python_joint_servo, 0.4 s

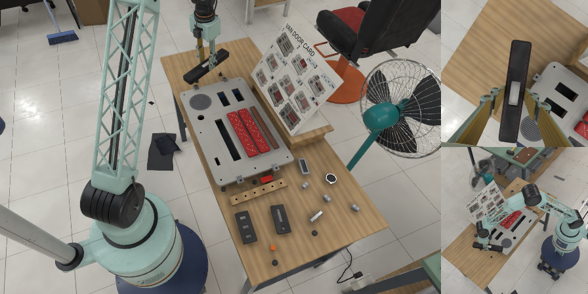R joints 39 37 92 1 49 23, 677 -519 144, 3 -1 -100, -89 -46 -2, 55. Torso joints 30. Base. Camera -403 -177 1036, 53 -20 -82, -36 -93 0
arm.servo_j([0.680, 0.652, 1.611, 0.013, 0.853, 0.410])
arm.gripper.move(0.055)
torso.move(0.030)
base.move(0.000, 0.000, 0.000)

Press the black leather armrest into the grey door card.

arm.servo_j([0.751, 0.554, 1.811, -0.003, 0.774, 0.063])
arm.gripper.move(0.042)
